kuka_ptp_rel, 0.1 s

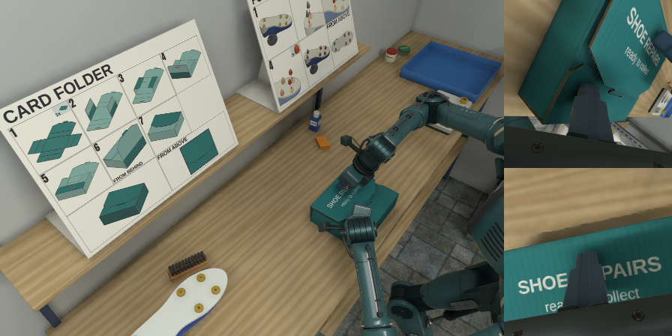R joints 66 47 -74 119 52 -95 87, 456 -191 881, 37 -12 -92, -33 -94 -1, 0. L joints 41 20 -54 109 65 -73 68, 390 -70 875, 2 -69 -72, 2 -72 69, 0. Torso joints 356. Base. Camera 432 656 1760, 24 -66 -71, -94 -34 0

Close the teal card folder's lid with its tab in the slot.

R: PTP_REL {A1 0.88, A2 0.19, A3 -1.31, A4 0.64, A5 0.28, A6 0.34, A7 1.04}
R: GRIP(0.2)
L: PTP_REL {A1 0.01, A2 0.01, A3 0.01, A4 0.05, A5 0.00, A6 -0.03, A7 0.04}
L: GRIP(0.3)
